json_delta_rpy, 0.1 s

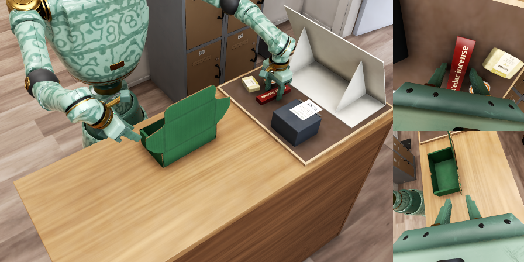R 622 -173 207, 1 59 -81, 100 0 1, 33. L 580 420 32, 0 0 -100, -100 4 0, 54. Base. Camera 1380 -480 1052, -57 39 -72, 57 82 0

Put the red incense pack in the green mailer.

{"left": {"position": {"x": -0.3, "y": 0.4, "z": -0.4}, "rotation": {"roll": 0.4, "pitch": -0.2, "yaw": 0.0}, "grip": 0.45}}
